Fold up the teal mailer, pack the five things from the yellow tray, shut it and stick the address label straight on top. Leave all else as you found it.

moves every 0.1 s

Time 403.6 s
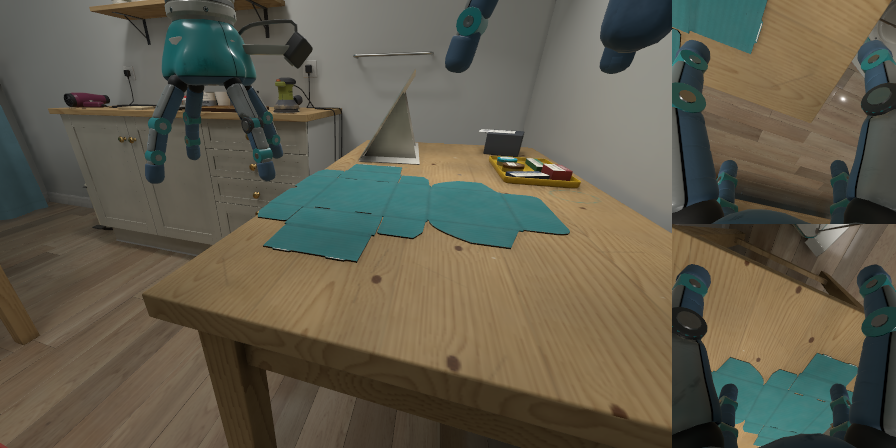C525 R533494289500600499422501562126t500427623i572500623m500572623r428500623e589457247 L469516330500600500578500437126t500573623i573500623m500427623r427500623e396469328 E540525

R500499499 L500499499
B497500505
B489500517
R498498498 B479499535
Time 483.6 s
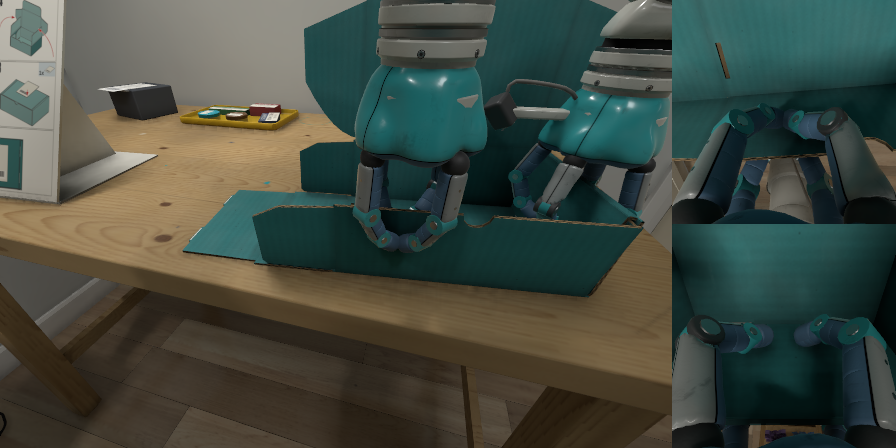C533 R557541314497600500580502560019t500485615i514500615m500517616r488500618e618481272 L513534299500600502585499553001t500506621i507500622m500491622r493500622e442472310 E509533

R500495501501500507500t500514495i476500488m500485493r534500477
R500495501501501505500i476500487m500489495
R499496501501501503500t500513494i475500485r534500475
R499497501t500513492i475500482r534500472
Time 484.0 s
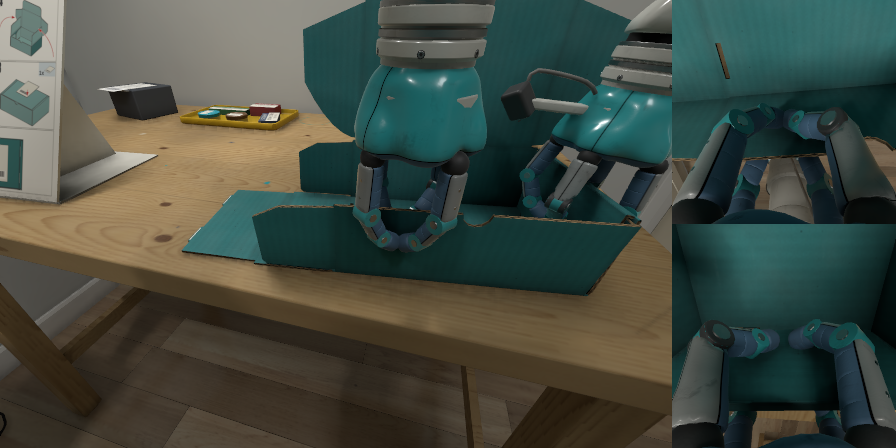C533 R558540314491600501579507561013t500486618i514500619m500512616r488500621e620481270 L513534300500600502585498553001t500506621i507500622m500491622r493500622e442472310 E509533

R498497501
hold
hold
R499498501
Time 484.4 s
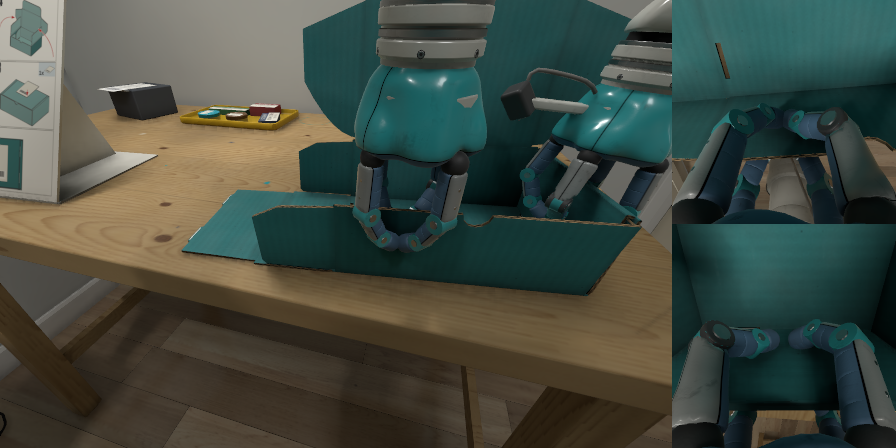C533 R558540314491600501579507561013t500486618i514500619m500512616r488500621e620481270 L513534300500600502585499553001t500506621i507500622m500491622r493500622e442472310 E509533

R498502501
R498503501
hold
hold
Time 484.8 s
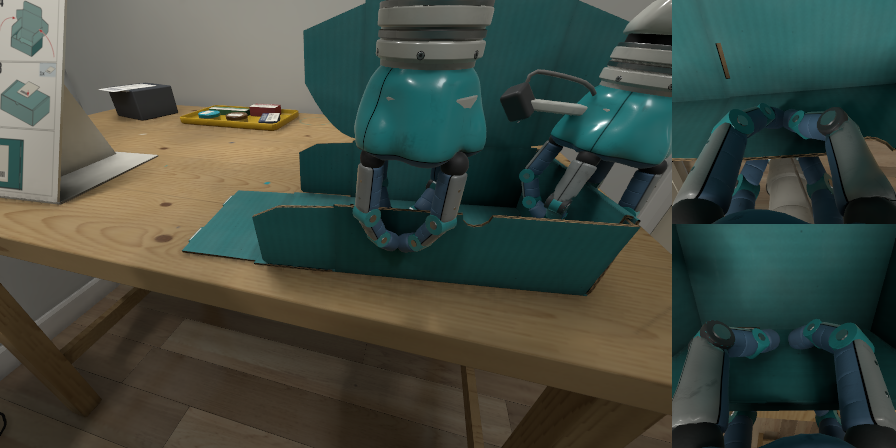C533 R558540314491600501579506561013t500486618i514500619m500512616r488500621e620481270 L513534300500600502585498553001t500506621i507500622m500491622r493500622e442472310 E509533

R500499501500500500500
hold
hold
hold
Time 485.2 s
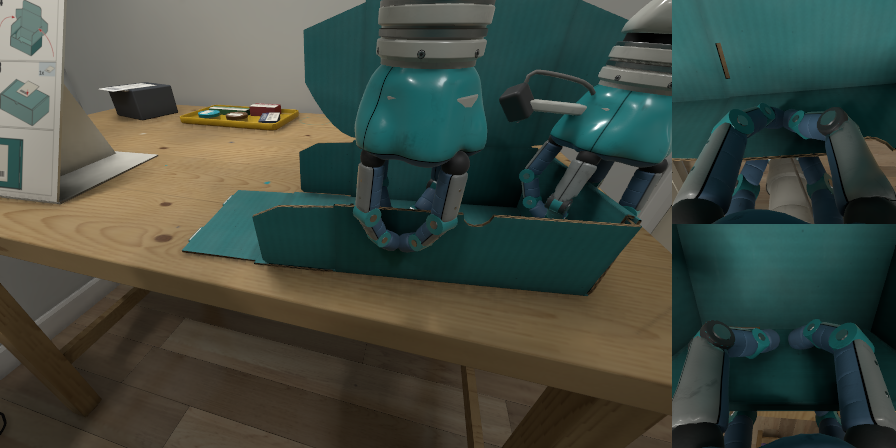C533 R558540314492600501578506562013t500486618i514500619m500512616r489500621e620481271 L513534300500600502585498553001t500506621i507500622m500491622r493500622e442472310 E509533

R500499500500500500500
hold
hold
hold
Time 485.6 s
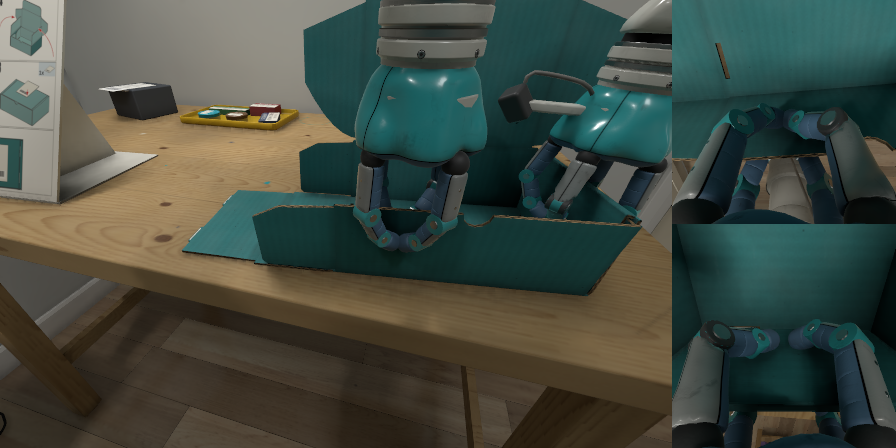C533 R558540314493600501578505562013t500486618i514500619m500512616r489500621e620481271 L513534300500600502585498553001t500506621i507500622m500491622r493500622e442472310 E509533

Rt500510494i481500488m500492495r526500482
Rt500503498i494500497m500498499r508500496
R500498500t500499500i501500500m500501500r499500500
R500493501500502501500t500499500
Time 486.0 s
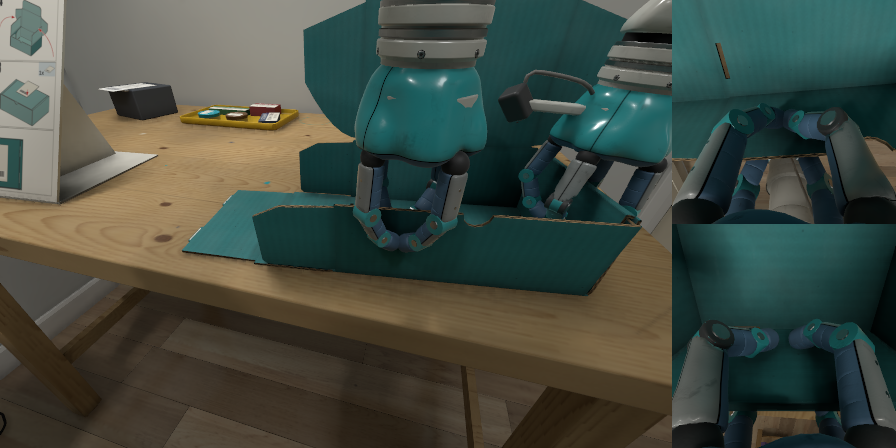C533 R558540314492600501578506562014t500485618i515500619m500513616r488500621e620481271 L513534300500600502585498553001t500506621i507500622m500491622r493500622e442472310 E509533

R499485501500502500500m500501500
R499473500
R500464500
R499462500500500501500
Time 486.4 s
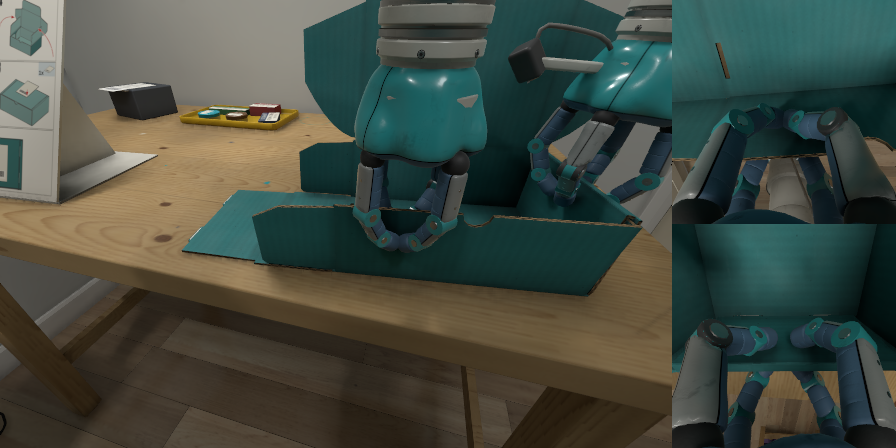C533 R557530314492600501579506561017t500484618i516500619m500514617r485500622e620476271 L513534299500600502585499553001t500506621i507500622m500491622r493500622e442472310 E509533

R496468501500500502500r503500498
R490483501500500502500t500501500m500499500r502500499
R488498502t500498502i503500502m500503503r492500501
R491507501500500501500t500495503i506500503m500506505r490500502
